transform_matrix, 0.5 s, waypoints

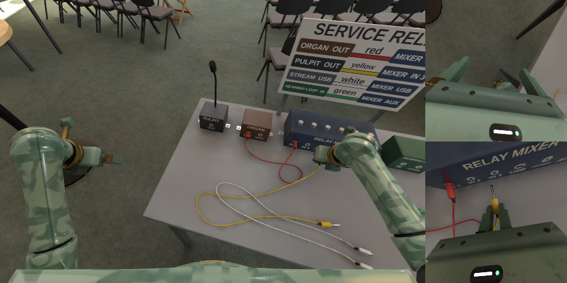R 471 -401 49, 40 -13 -91, -27 -96 2, 14. L 418 354 133, 42 0 -91, -1 -100 -1, 110. Base. Head 0 52. Camera 119 0 618, 61 0 -79, 0 -100 0
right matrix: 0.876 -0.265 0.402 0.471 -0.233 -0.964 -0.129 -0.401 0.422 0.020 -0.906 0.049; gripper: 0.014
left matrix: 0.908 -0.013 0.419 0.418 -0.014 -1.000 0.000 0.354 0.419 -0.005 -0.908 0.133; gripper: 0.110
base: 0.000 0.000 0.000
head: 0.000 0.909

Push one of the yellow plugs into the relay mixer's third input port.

right matrix: 0.874 -0.268 0.405 0.474 -0.235 -0.963 -0.130 -0.404 0.425 0.019 -0.905 0.048; gripper: 0.000
left matrix: 0.908 -0.013 0.419 0.417 -0.014 -1.000 -0.001 0.354 0.419 -0.005 -0.908 0.133
